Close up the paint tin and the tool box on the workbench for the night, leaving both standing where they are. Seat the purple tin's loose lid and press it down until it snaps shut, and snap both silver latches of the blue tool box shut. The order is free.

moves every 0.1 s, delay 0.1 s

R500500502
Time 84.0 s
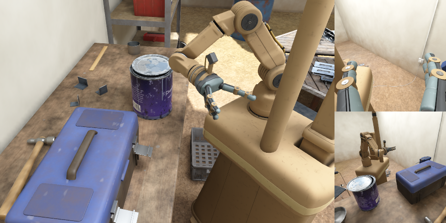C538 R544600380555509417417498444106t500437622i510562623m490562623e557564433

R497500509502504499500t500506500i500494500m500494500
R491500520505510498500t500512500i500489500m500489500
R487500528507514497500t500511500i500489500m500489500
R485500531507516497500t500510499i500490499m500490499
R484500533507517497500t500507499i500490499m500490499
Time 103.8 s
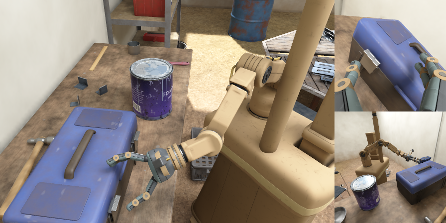C538 R481626345410529469457441569104t500438622i510559624m490554626e560580398

R534467517t500498500i500504500m500508498
R530471516m500504498
R525477513i500501500
R514487508
R505495504
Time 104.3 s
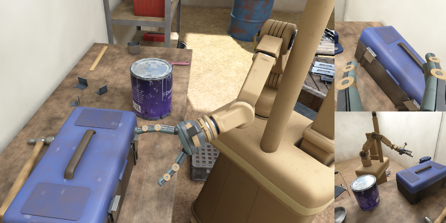C538 R495613352410529469457442569106t500436622i510563623m490562623e571565406

hold
hold
hold
hold
hold
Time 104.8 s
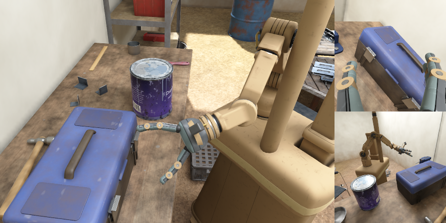C538 R495613352409529469458441569106t500436622i510563623m490562623e571565406

hold
hold
hold
hold
hold
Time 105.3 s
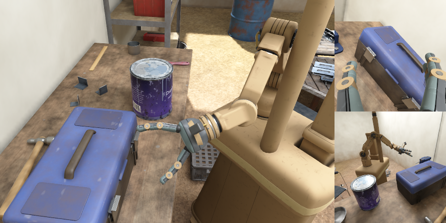C538 R495613352409529469458441569106t500436622i510563623m490562623e571565406

done
